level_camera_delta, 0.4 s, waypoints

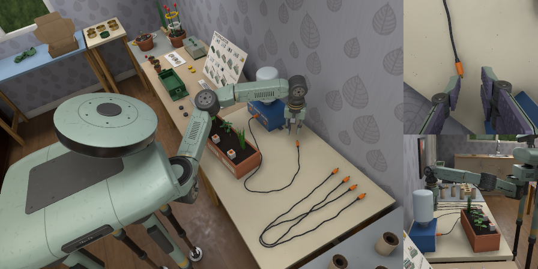R 250 890 813, 0 100 0, -93 0 37, 28. Base. Camera 1001, -14 71 69, 98 20 0

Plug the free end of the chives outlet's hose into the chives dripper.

R522540484500473500500 B500500500
